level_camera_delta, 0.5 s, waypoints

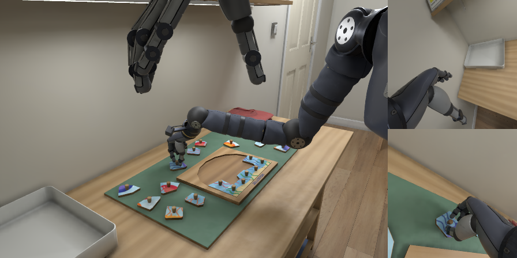R -67 509 954, 0 100 0, -64 0 77, 9, tips 15 30 124, 15 65 125, 6 43 74, -10 40 66, -21 39 60. L 8 60 301, 0 100 0, 99 0 12, 96, tips 15 12 123, 21 -106 124, 4 -106 125, -13 -107 122, -28 -104 102. Base. Camera 543, 0 37 93, 100 1 0

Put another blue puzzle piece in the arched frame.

R500502500500500500491t500507500i500495500m500500500r500500501l500501500 L500500500 B500500500
